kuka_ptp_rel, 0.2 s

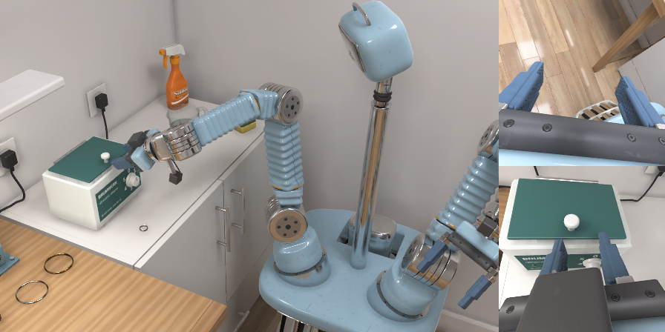R joints 58 -17 42 100 -69 80 68, 319 -537 166, -11 -87 -48, -96 -4 29, 43. L joints 5 -32 0 116 15 61 138, 352 254 115, 61 -42 -68, -48 -87 11, 94. Torso joints 252. Camera 1245 274 921, -75 -37 -55, -45 89 0

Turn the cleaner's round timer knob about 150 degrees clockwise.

R: PTP_REL {A1 0.52, A2 1.06, A3 4.04, A4 2.73, A5 -3.37, A6 6.89, A7 -5.95}
